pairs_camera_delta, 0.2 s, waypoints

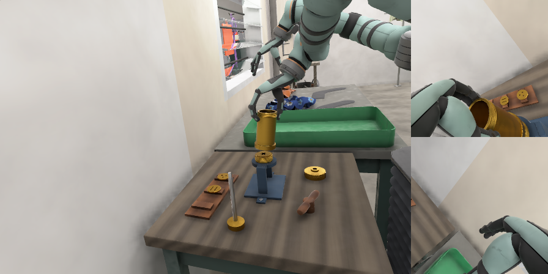R 223 -233 925, 14 94 31, -95 4 32, 81, tips 13 -10 103, 18 89 104, 3 90 105. L 160 -55 687, 0 95 30, 100 -3 9, 43, tips 13 -9 104, 17 -65 105, 3 -65 106. Camera 391, -14 -94 -31

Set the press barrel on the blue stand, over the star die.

R: position x=+0 y=+0 z=+0 rotation rx=+0.1 ry=+0.0 rz=+0.0 | L: position x=+0 y=+10 z=+2 rotation rx=+0.1 ry=+0.1 rz=+0.1 grip=-14 thumb thumb_x=+0 thumb_y=-22 thumb_z=-4 index index_x=+0 index_y=+14 index_z=-3 middle middle_x=+1 middle_y=+9 middle_z=-2
